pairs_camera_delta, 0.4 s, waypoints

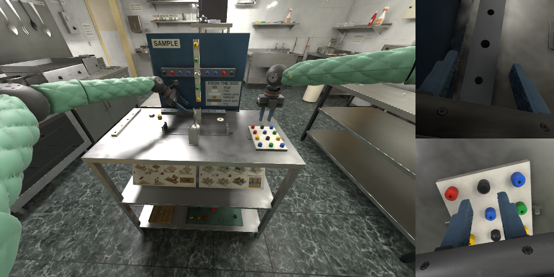R 297 -103 719, 0 80 60, 100 2 -3, 32. L -142 -204 887, 71 48 51, -4 76 -65, 64. Camera 430, 0 -80 -61

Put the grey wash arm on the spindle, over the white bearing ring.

R: position x=+0 y=+0 z=+0 | L: position x=+32 y=+20 z=+21 rotation rx=-0.1 ry=-0.3 rz=-0.2
